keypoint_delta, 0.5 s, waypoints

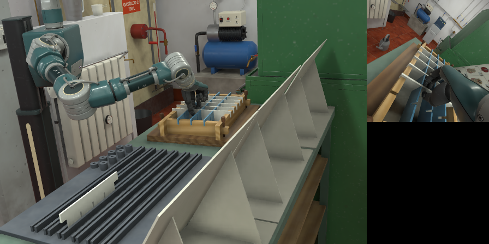R 3 472 1441, 7 99 8, 41 -10 91, 11, tips 15 34 124, 24 60 126, 6 60 125, -10 41 62, -21 39 55. Base. Camera 551, -2 34 94, 100 7 0

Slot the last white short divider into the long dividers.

R488458477498501497506500503t500499500i500500500m500500500r500500503l500500504 B500500500
